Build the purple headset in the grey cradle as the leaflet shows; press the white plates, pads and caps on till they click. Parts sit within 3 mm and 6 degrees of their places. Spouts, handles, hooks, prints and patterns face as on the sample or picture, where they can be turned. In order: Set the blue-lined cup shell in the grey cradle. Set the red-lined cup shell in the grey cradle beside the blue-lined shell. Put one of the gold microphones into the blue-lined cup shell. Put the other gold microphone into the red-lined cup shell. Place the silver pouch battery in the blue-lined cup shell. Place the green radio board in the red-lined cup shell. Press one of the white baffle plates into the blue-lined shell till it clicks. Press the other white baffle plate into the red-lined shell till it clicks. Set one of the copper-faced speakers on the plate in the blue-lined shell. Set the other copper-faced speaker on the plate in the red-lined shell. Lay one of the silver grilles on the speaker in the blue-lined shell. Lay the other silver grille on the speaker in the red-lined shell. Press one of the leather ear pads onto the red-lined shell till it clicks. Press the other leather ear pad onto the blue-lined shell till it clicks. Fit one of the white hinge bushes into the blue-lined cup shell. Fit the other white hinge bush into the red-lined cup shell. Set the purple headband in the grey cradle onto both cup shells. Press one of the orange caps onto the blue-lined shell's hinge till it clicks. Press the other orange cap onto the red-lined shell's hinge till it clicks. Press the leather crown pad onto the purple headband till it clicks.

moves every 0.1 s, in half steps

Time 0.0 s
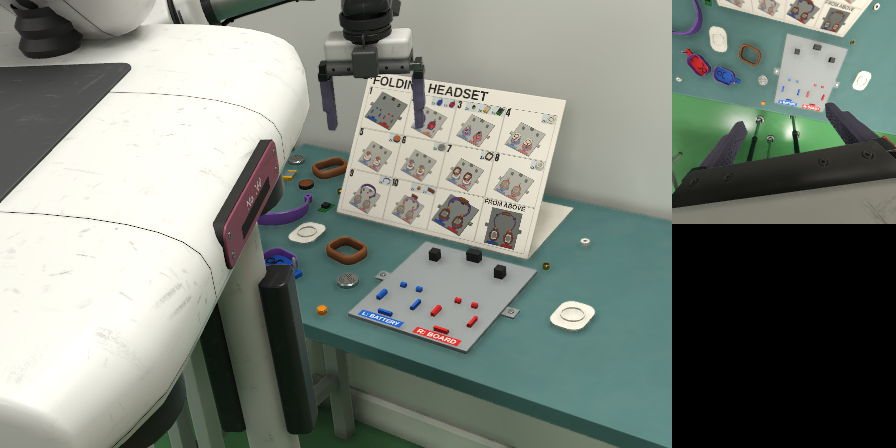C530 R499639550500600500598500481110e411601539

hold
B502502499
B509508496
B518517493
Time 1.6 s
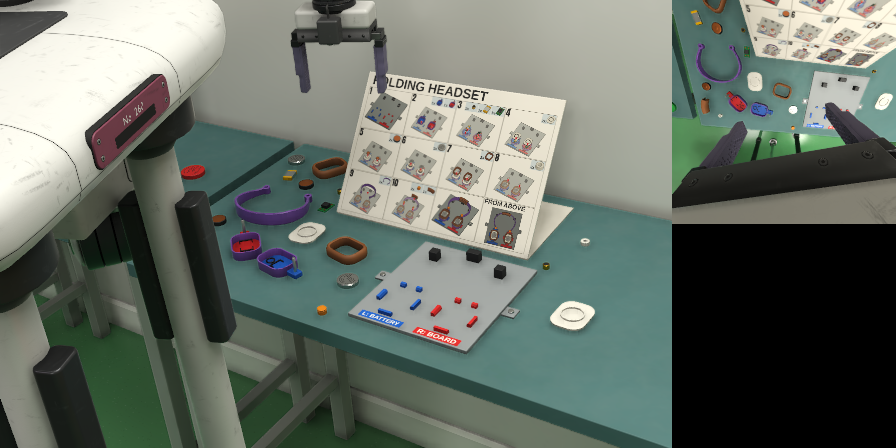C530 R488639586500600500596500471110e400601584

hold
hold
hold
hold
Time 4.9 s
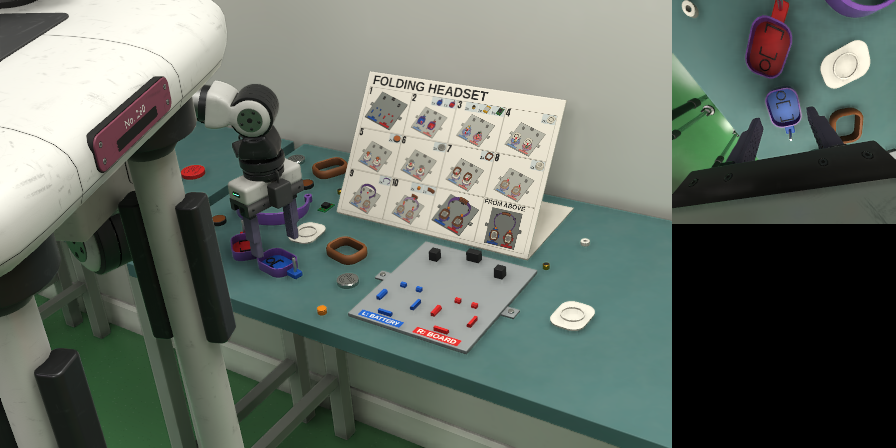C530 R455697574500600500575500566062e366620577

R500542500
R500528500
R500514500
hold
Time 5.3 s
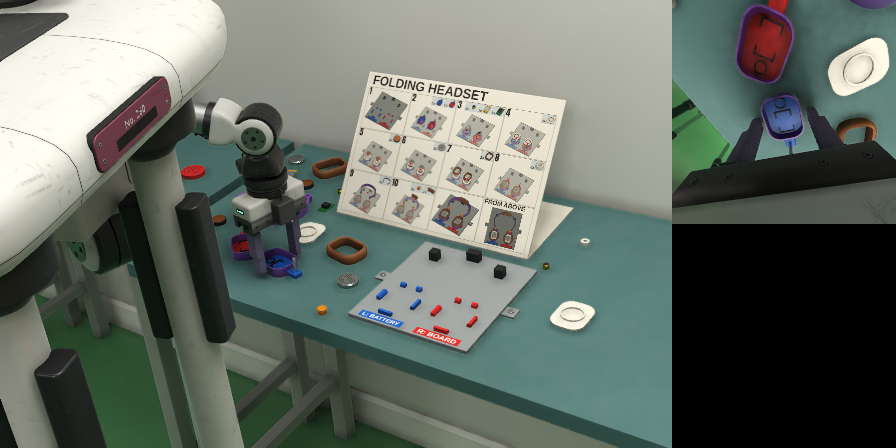C530 R455705575500600499574501567062e367623578

hold
hold
R499500498500500500495
hold
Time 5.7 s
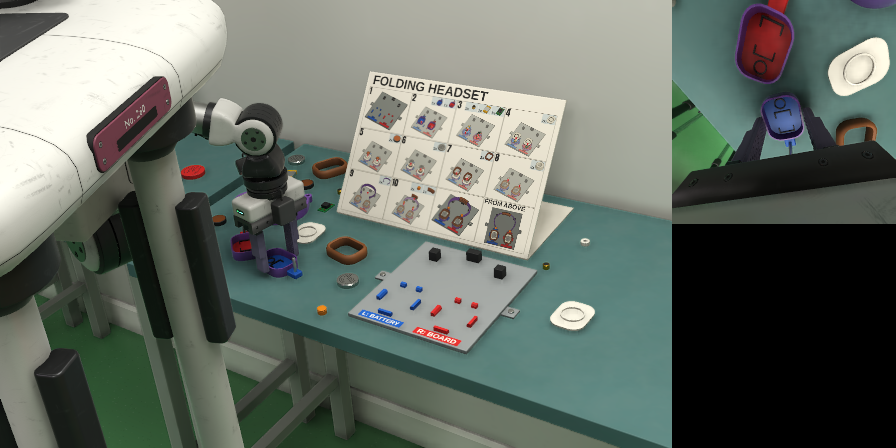C530 R455705574500600499574501567052e367623578

R500500500500500500495
hold
R500500500500500500495
R500500500
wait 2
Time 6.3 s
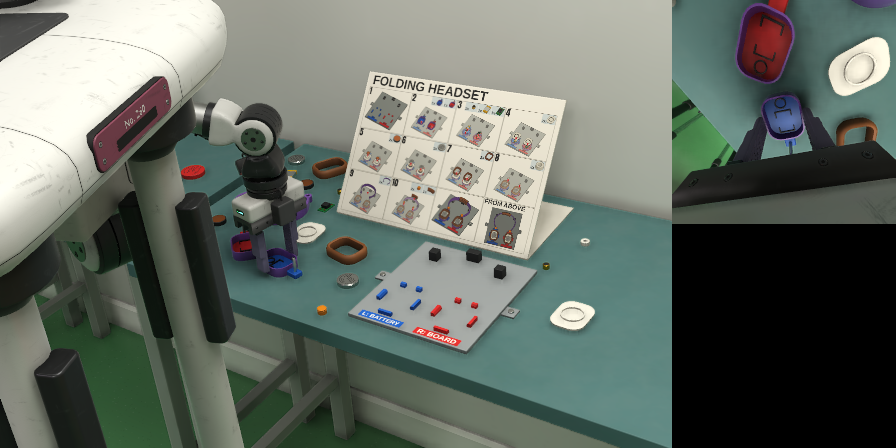C530 R455705574500600499574501567050e367623578

R504486499500498500500
R509474494500494500500
R521472483500478500500
R535480473500460500500
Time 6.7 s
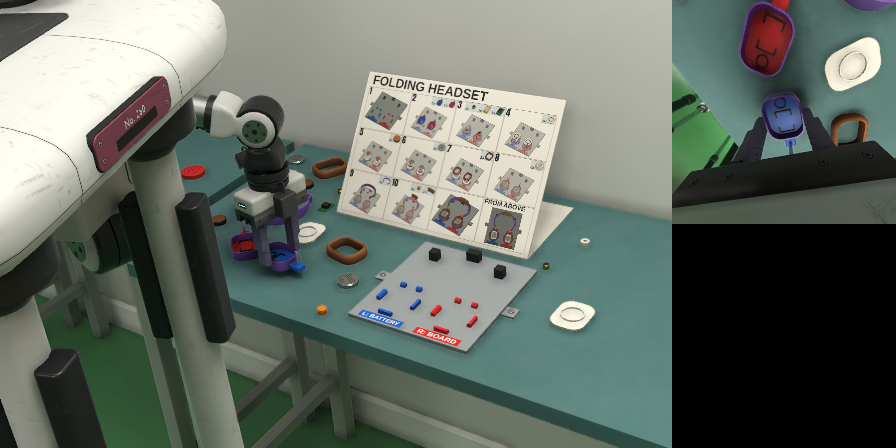C530 R457701573500600500570500572050e369621579

R546486465500448500500
R551490461500442500500
R555494459499440498500
R555496459499440498500
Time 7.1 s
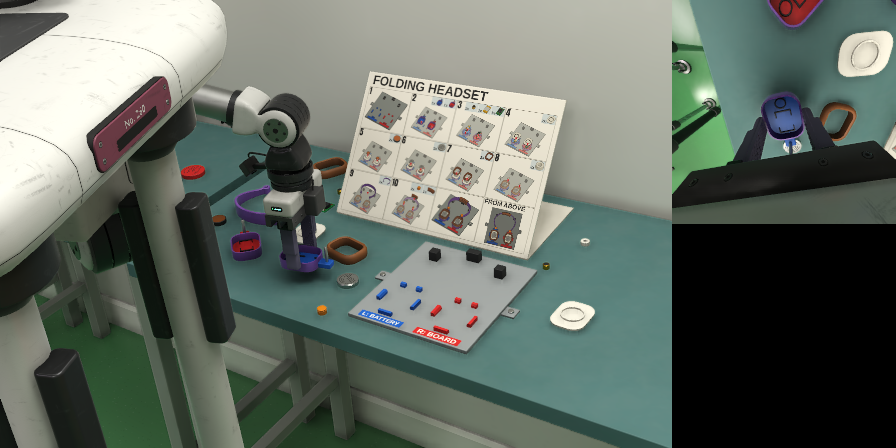C530 R467699565500600500536500593050e381618584

R555498459500440500500
R555500459500440500500
R555500459500438500500
R555500459500438500500
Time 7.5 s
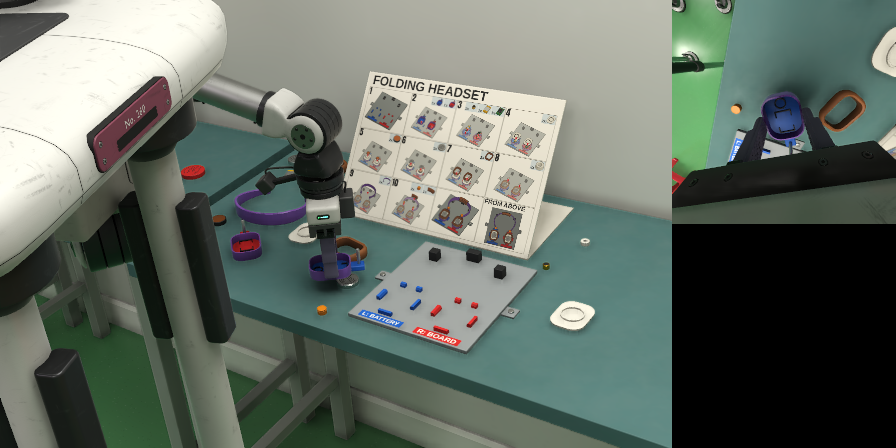C530 R478699557500600500494500600050e397616589

R555500459500440500500
R555500459500440500500
R554500457500440500500
R554502457502440499500
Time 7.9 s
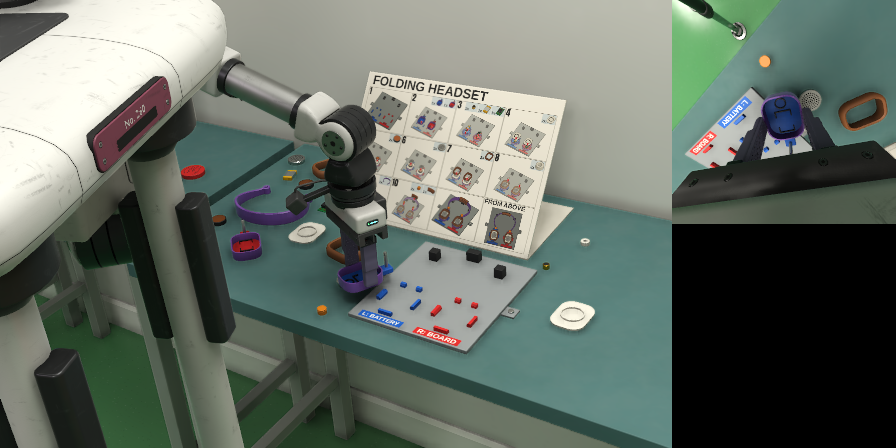C530 R490699548500600500452500588050e414614590

R551504461501442497500
R545504467499448498500
R535504473500460500500
R525504482500472500500
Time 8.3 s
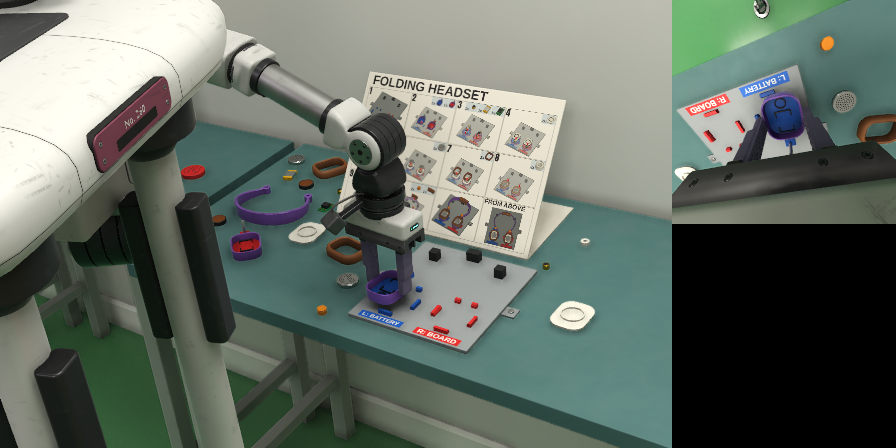C530 R499700541500600500424500565050e427614589

R513504490500484500500
R507502495e508512503
Re503508503
hold
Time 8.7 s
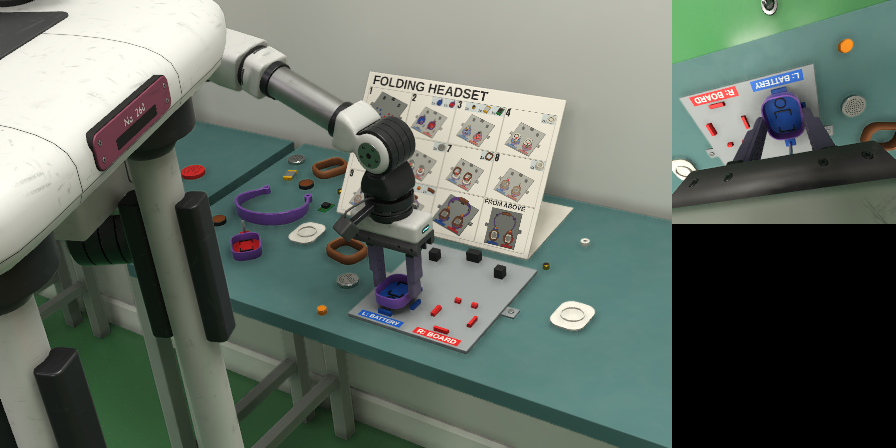C530 R501700539500600500420500560050e430615589

hold
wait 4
R501502502
R502506506500498500500
R503508507
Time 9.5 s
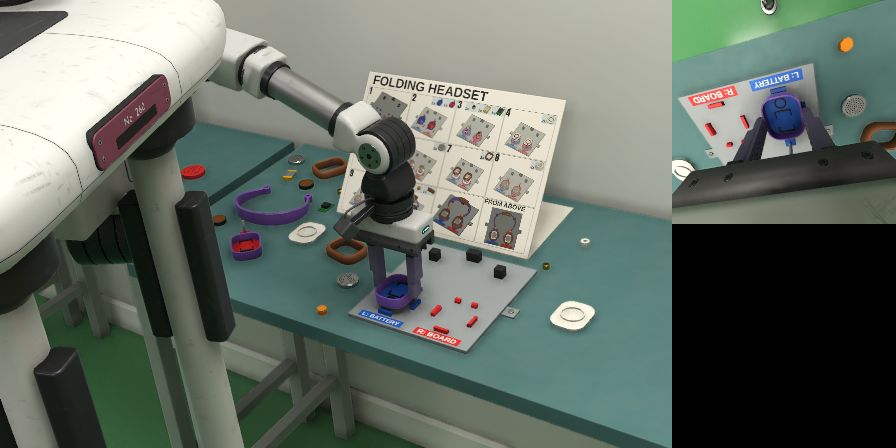C530 R501701540500600500419500559050e430615589

R501510504
R500512500
R500512500
R500510500
